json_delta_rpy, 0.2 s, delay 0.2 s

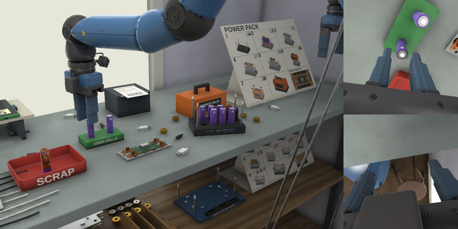R 351 -443 189, 0 0 -100, 0 -100 0, 94. L 551 364 79, 0 -1 -100, -96 -27 0, 32. Base. Camera -272 706 417, 75 -56 -36, -60 -80 0

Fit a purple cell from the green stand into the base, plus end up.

{"left": {"position": {"x": 0.2, "y": -0.1, "z": -0.4}}}
